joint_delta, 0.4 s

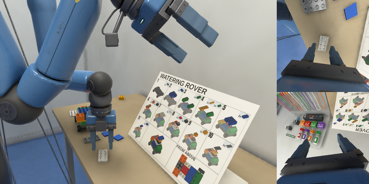R joints 4 12 141 0 -98 -32, 551 -249 410, 81 -6 -58, -25 86 -44, 94. L joints -45 1 97 0 -98 -38, 337 -42 49, 0 0 -100, 99 12 0, 47. Torso joints 741. Base. Camera 432 -645 449, 4 95 -32, 100 -3 3

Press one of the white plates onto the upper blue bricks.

L503500449500552498500 B500500500
